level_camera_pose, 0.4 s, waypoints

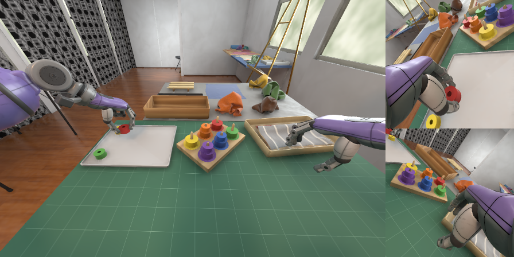R 275 239 214, -7 98 16, -36 -18 92, 60, tips 15 9 125, 21 84 125, 4 84 125, -13 85 122. L -250 280 375, 0 100 0, -72 0 -69, 28, tips 15 -24 124, 24 -66 126, 6 -68 125, -10 -42 56. Base. Head 0 37. Camera 361, 0 60 80, 100 0 0
R569560303493598516464482592060t500500500i500500500m500500500r500500500 L437570344500600500428500431028t500500500i500500500m500500500r500500500 B500500500 E500500

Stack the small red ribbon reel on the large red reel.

L450561347500600500428500431013t501485497i499508498m500507498
